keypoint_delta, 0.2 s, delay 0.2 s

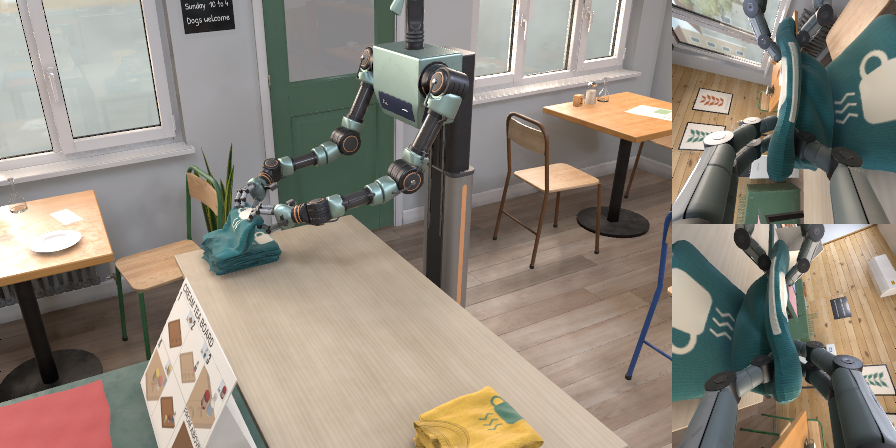R -357 875 1975, -38 24 -90, -28 -95 -14, 3, tips 0 -8 142, 12 12 146, -12 11 145. L -303 876 1865, -94 24 25, 28 95 14, 4, tips 0 8 142, 12 -13 146, -12 -13 146. Base. Camera 1035, -2 43 90, 100 4 0

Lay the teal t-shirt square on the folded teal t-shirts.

R515521508501499500503508501t500516491i500484493m500485494 L516520508500500499502509500t500484492i500515493m500516493 B500500500
